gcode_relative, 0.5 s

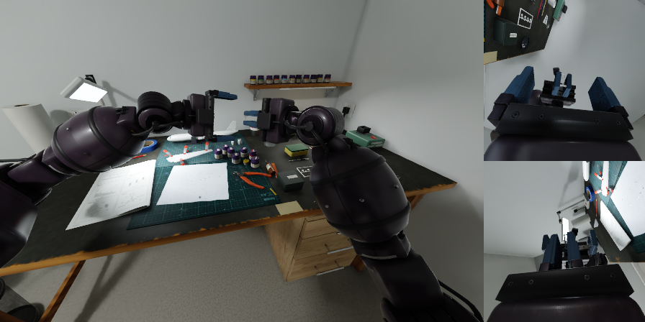R 731 251 261, 21 97 -13, -24 -8 -97, 13. L 708 307 259, 83 -52 -19, 28 10 96, 94. Camera 367 48 387, 72 46 -52, 54 -84 0

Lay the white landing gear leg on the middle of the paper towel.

T1 G91 G1 X-0.7 Y0.5 Z0.6 A0.0 B0.0 C0.0 S10.0
T2 G91 G1 X3.2 Y-1.3 Z-0.5 A-0.2 B0.0 C0.4 S54.0
